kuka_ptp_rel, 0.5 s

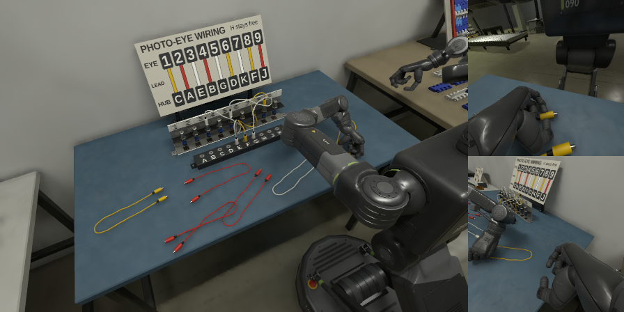R joints 93 83 -77 98 123 -69 -6, 433 -350 162, -22 42 -88, 89 46 0, 9, tips 17 30 107, 18 64 107, 7 44 74, -10 40 66, -21 39 60. L joints 90 3 -103 73 133 -87 -66, 328 -45 -3, -31 35 -88, 76 65 -1, 1, tips 17 -34 106, 20 -57 107, 6 -44 69, -10 -40 61, -21 -39 56. Torso joints 242. Base. Camera -118 625 785, 63 -24 -74, -41 -91 -6

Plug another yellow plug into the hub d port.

R: GRIP(9.2)
L: PTP_REL {A1 0.74, A2 0.26, A3 0.66, A4 0.81, A5 0.40, A6 -0.34, A7 0.88}
L: GRIP(0.0)
L: SET_thumb({thumb_x 1.1, thumb_y -0.2, thumb_z 0.4})
L: SET_index({index_x 0.1, index_y -0.9, index_z 0.4})
L: SET_middle({middle_x 0.0, middle_y -0.1, middle_z -4.4})
L: SET_ring({ring_x 0.2, ring_y -0.7, ring_z -4.1})
L: SET_little({little_x -0.9, little_y -1.1, little_z -2.7})
